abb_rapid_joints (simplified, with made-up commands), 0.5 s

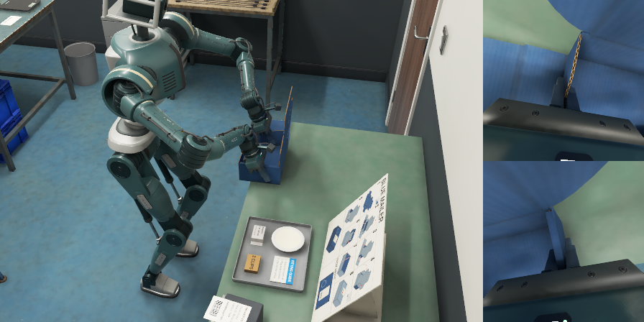R joints 77 32 -108 103 44 -64 87, 495 -114 830, 45 1 -89, 1 -100 0, 9. L joints 61 35 -91 106 34 -74 82, 477 115 824, 47 1 -88, 3 -100 0, 3. Torso joints 423. Base. Camera 711 -1485 2080, -17 74 -65, 98 22 -1
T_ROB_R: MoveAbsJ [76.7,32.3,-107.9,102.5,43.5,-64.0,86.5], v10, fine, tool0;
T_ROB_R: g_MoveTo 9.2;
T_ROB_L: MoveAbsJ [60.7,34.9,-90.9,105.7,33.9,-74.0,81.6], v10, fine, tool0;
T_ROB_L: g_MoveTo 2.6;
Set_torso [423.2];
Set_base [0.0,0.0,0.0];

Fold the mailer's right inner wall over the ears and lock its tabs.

T_ROB_R: MoveAbsJ [73.8,31.2,-108.5,99.1,39.6,-61.9,88.1], v30, fine, tool0;
T_ROB_R: g_MoveTo 6.2;
T_ROB_L: MoveAbsJ [60.0,35.0,-91.4,104.7,33.3,-72.4,81.4], v20, fine, tool0;
T_ROB_L: g_MoveTo 0.0;
Set_torso [421.3];
Set_base [0.0,0.1,0.0];
